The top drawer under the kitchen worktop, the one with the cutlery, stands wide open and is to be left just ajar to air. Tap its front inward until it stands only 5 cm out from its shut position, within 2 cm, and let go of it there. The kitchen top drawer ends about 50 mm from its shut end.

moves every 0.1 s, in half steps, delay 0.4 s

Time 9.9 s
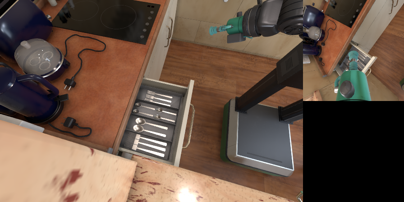C565 R543579343439563548578536551040e596557316

hold
R500516488494500499500
R501544470486498496500
R499568453479496493500
R499584443473496492500
R499588441469494491500
R502592438465492488500
R500592437463492488500
R500590437465494490500
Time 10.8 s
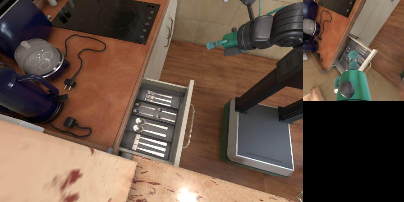C565 R543590335441570540579539548040e595562314

R500590437471496491500
R500590437475498492500
R500588439483500495500
R500590437488504498500
R502590438492508499500
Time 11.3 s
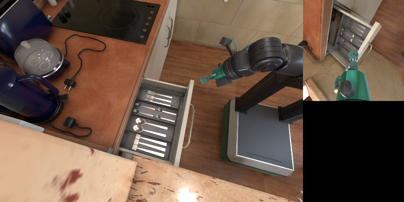C565 R543615318447584512580545539040e593577311

R500590439494510499500
R501580445494508501500
R501564458496506501500
R501542472498504500500
hold
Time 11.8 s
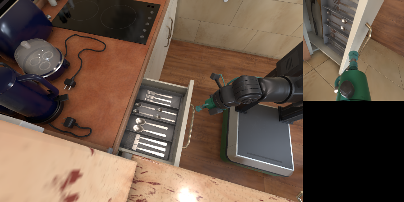C565 R543640301450587503583547530040e592596301

hold
hold
hold
R481504505
R462508510500500502500
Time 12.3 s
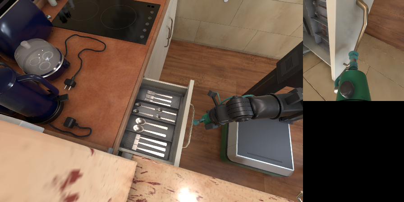C565 R543652293450587503584548525040e592609293

R458508511
R464502510502500502500
R464500512502500502500
R455498513
R443500517501502504500
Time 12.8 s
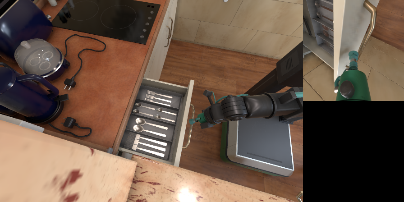C565 R538653294449586502584548525040e589610294

R430502519
R424502520501500504500
R417500523501500504500
R417500523501500504500
R419500523501500504500
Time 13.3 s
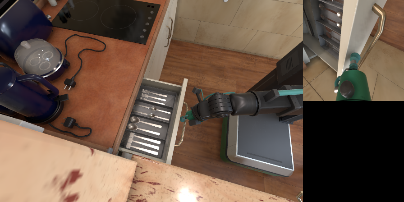C565 R526653298447585504583550525040e578610296

R424502522501500504500
R428500521501500504500
R436500518
R445500515502502502500
R453502513
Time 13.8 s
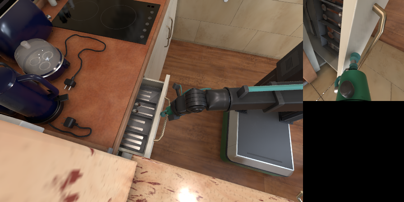C565 R506653303444583505581553526040e559611301

R462502512500500502500
R470500509500500502500
R479500507
hold
hold
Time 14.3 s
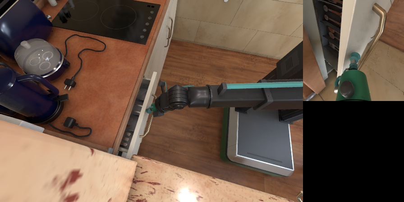C565 R492653307443582506580554525040e545612304

hold
R519498495
R540492488500500498500
R566478480499500494500
R581466477497498491500
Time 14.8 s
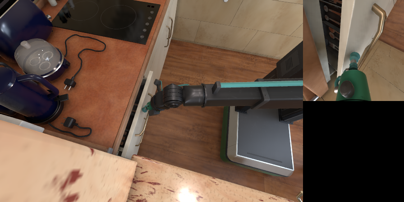C565 R488653308442581506580555525040e541612305

R581458477497498493500
R572456479499500494500
R557464483
R538476488499500496500
R519488493
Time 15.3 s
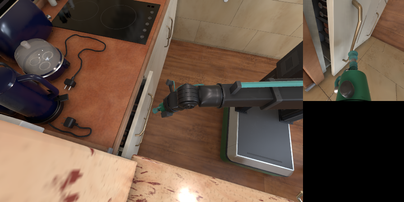C565 R503648304445584505582552525040e552608302

hold
hold
hold
hold
hold
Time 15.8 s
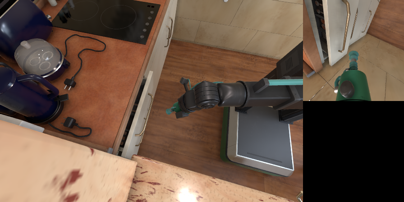C565 R514641301448585504583549525040e564600299

hold
hold
hold
hold
hold
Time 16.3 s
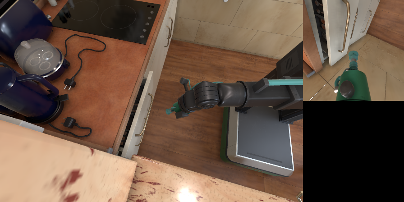C565 R514641301448585504583549525040e564600299

hold
hold
hold
hold
hold
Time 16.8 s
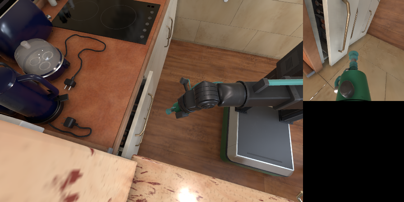C565 R514641301448585504583549525040e564600299

hold
hold
hold
hold
hold
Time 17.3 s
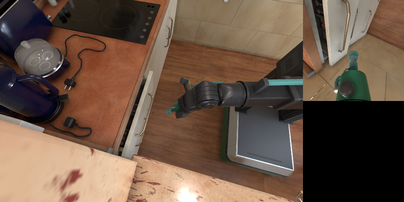C565 R514641301448585504583549525040e564600299

done
